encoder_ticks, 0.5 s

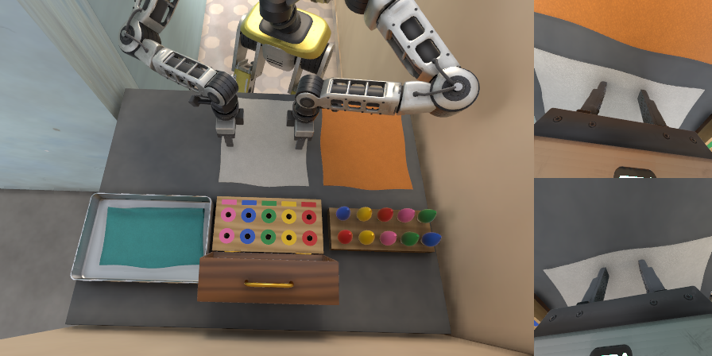R joints 57 14 -78 101 -121 98 -32, 357 7 804, 0 0 -100, -92 -40 0, 53. L joints 73 59 -103 136 -117 78 14, 275 197 804, 0 0 -100, 92 40 0, 56. Torso joints 385. Base. Camera 719 278 1561, -34 -14 -93, -42 91 2
2698,2204,1156,3196,673,3166,1686,53,2878,2723,871,3591,718,2930,2204,56,385,0,0,2048

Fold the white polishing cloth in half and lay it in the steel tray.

2688,2204,1145,3185,661,3148,1680,53,2860,2717,863,3576,695,2916,2204,56,385,0,0,2048
